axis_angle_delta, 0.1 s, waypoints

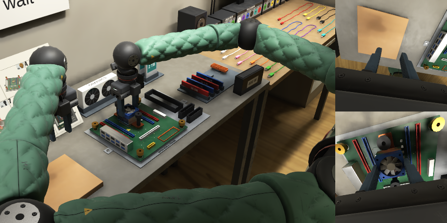R 789 24 70, 1 0 -100, -6 -100 0, 55. L 757 336 175, 0 0 -100, -6 -100 0, 42. Camera 50 830 823, 48 -67 -57, -80 -60 3

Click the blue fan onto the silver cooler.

right position: 0.0 0.1 -1.1; rotation: 0.92 0.39 0.06 0.5; gripper: 4.5
left position: 0.1 0.1 -0.1; rotation: -0.88 -0.43 0.19 0.4
